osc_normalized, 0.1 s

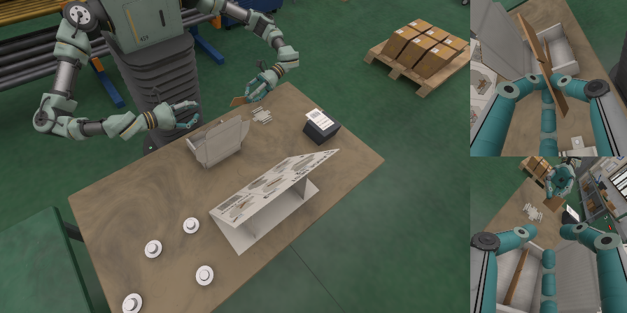R 466 -48 226, 5 97 -24, 98 0 20, 32, tips 0 -24 147, 20 12 147, -21 12 147. L 494 200 166, 2 -91 -41, -99 -6 9, 0, tips 0 10 146, 5 -3 146, -6 -3 145. Base. Camera 1006 -295 846, -39 34 -85, 61 79 4

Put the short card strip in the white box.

[-0.001, 0.028, 0.020, 0.084, 0.054, -0.010, 0.55, 0.000, 0.000, 0.000, 0.000, 0.000, 0.000, 0.000, 0.000, 0.000, 0.005, -0.086, 0.067, -0.105, 0.022, 0.012, 0.91, 0.000, 0.000, 0.000, 0.000, 0.000, 0.000, 0.000, 0.000, 0.000, 0.000, 0.000, 0.000]
